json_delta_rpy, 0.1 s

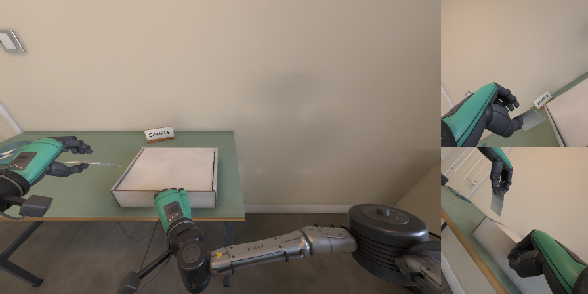R 469 161 52, 59 33 -74, 64 37 67, 0, tips 14 42 124, 21 51 126, 4 50 125, -12 50 121, -27 53 109. L 514 361 188, 74 0 -67, -67 -1 -74, 22, tips 15 -28 124, 21 -65 125, 4 -65 125, -12 -65 122, -27 -68 110. Base. Head 0 22. Camera 185 0 443, 83 0 -56, 0 -100 0

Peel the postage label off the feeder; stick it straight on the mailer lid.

{"right": {"position": {"x": 1.9, "y": -0.6, "z": 0.0}}, "left": {"thumb": {"thumb_x": 0.4, "thumb_y": 1.0, "thumb_z": 0.0}}}
